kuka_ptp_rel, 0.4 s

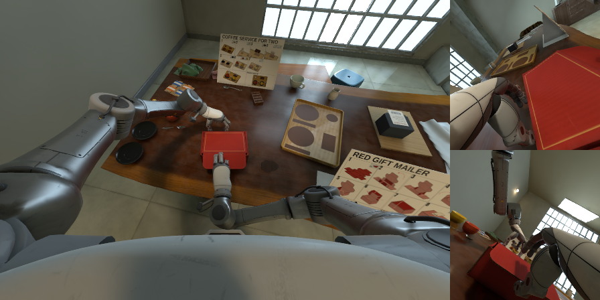R joints 28 18 -97 94 -58 -96 108, 461 26 107, 75 0 -67, 67 1 75, 60, tips 12 13 134, 26 89 135, 7 89 135, -11 43 71. L joints 67 27 -103 44 -23 42 90, 683 36 77, -7 -7 -99, -14 99 -6, 59, tips 12 -13 134, 26 -88 135, 7 -89 135, -11 -43 71. Torso joints 820. Base. Head 0 57. Camera 126 0 754, 54 0 -84, 0 -100 0

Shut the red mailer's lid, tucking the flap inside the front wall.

R: PTP_REL {A1 2.14, A2 0.03, A3 1.63, A4 -1.01, A5 2.02, A6 1.79, A7 0.22}
R: GRIP(59.6)
L: PTP_REL {A1 -0.07, A2 -0.13, A3 -0.01, A4 -0.23, A5 0.05, A6 0.07, A7 -0.09}
L: GRIP(58.7)
